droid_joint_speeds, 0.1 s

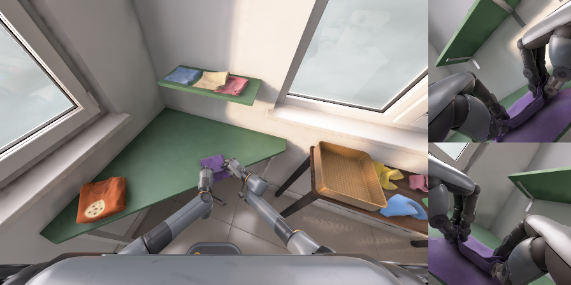R joints 1 18 -34 68 -25 26 43, 535 -54 808, 45 52 -73, 59 43 68, 0, tips 16 37 123, 24 49 124, 6 49 125, -13 48 121. L joints -1 15 -49 91 102 48 -81, 508 25 809, 70 -2 -72, -72 -4 -69, 0, tips 14 -38 124, 24 -49 125, 6 -51 126, -13 -47 121. Torso joints 771. Base. Head 0 50. Camera 127 0 1521, 64 0 -77, 0 -100 0

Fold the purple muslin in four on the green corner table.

[-0.09, -0.02, 0.07, 0.09, 0.03, 0.12, -0.08, 1.00, 0.000, 0.000, 0.000, 0.000, 0.000, 0.000, 0.000, 0.000, 0.000, 0.000, 0.000, 0.000, -0.07, 0.04, -0.04, 0.17, -0.07, 0.06, -0.10, 1.00, 0.000, 0.000, 0.000, 0.000, 0.000, 0.000, 0.000, 0.000, 0.000, 0.000, 0.000, 0.000, 0.000, 0.000, 0.000, 0.00, 0.00, 0.00]
